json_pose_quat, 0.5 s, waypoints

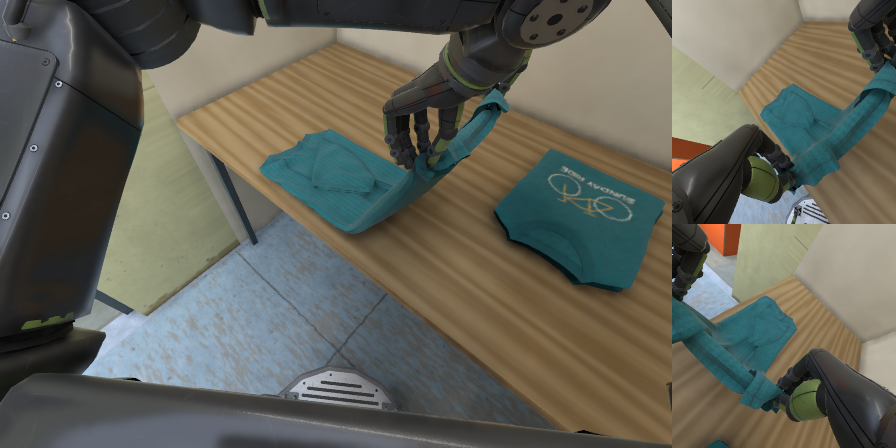R 595 -226 276, -12 -16 -98, 47 86 -20, 0, tips 15 37 125, 22 52 126, 4 52 127, -13 47 122, -28 49 110. L 419 -89 276, -12 -15 -98, -75 -63 18, 2, tips 16 -34 124, 21 -50 125, 4 -52 126, -13 -47 122, -27 -49 110. Base. Head 6 54. Camera 96 4 542, 58 6 -81, 10 -100 0
{"right": {"position": [0.595, -0.226, 0.276], "rotation": [0.039, -0.247, -0.964, 0.095], "gripper": 0.000, "thumb": [0.015, 0.037, 0.125], "index": [0.022, 0.052, 0.126], "middle": [0.004, 0.052, 0.127], "ring": [-0.013, 0.047, 0.122], "little": [-0.028, 0.049, 0.110]}, "left": {"position": [0.419, -0.089, 0.276], "rotation": [0.092, 0.902, -0.420, -0.021], "gripper": 0.002, "thumb": [0.016, -0.034, 0.124], "index": [0.021, -0.050, 0.125], "middle": [0.004, -0.052, 0.126], "ring": [-0.013, -0.047, 0.122], "little": [-0.027, -0.049, 0.110]}, "base": [0.000, 0.000, 0.000], "head": [0.098, 0.950]}

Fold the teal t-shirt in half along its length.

{"right": {"position": [0.627, -0.182, 0.236], "rotation": [0.044, -0.247, -0.961, 0.113], "thumb": [0.021, 0.084, 0.097], "index": [0.018, 0.024, 0.111], "middle": [0.005, 0.037, 0.118]}, "left": {"position": [0.451, -0.046, 0.236], "rotation": [0.109, 0.901, -0.420, -0.027], "gripper": 0.000, "thumb": [0.022, -0.079, 0.099], "index": [0.018, -0.024, 0.111], "middle": [0.005, -0.036, 0.118]}}
